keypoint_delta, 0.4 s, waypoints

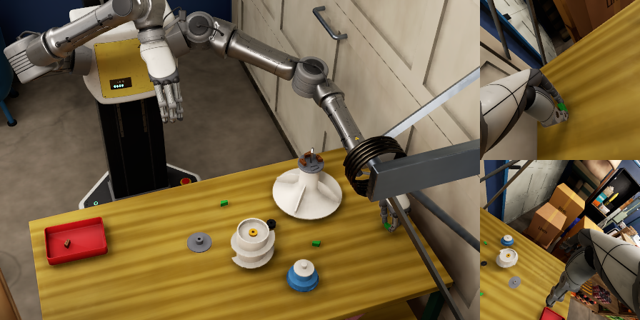R -159 1016 1225, 0 100 0, 33 0 -95, 104, tips 9 -10 133, 25 112 135, 7 113 135, -11 113 131. L 464 1525 1264, 0 100 0, -42 0 91, 8, tips 16 -33 134, 17 -66 135, 7 -48 69, -11 -46 61. Base. Camera 1544, 1 70 71, 100 -1 0

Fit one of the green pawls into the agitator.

R500500500 L492473503505499495493499507t501488497i502511496m500500500r500501500 B500500500
